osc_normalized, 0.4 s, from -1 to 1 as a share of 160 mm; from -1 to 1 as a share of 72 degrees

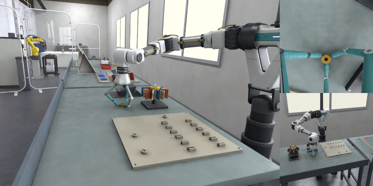R 606 -377 822, 0 0 -100, -98 20 0, 33, tips 0 -22 167, 21 12 167, -20 11 167. Base. Camera 911 566 1179, -39 -89 -25, -92 39 4

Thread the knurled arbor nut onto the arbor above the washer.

[0.000, 0.000, 0.000, 0.000, 0.000, 0.000, 0.72, 0.000, 0.010, 0.001, -0.035, -0.019, -0.001, 0.011, -0.007, 0.000, 0.000, 0.000, 0.000]
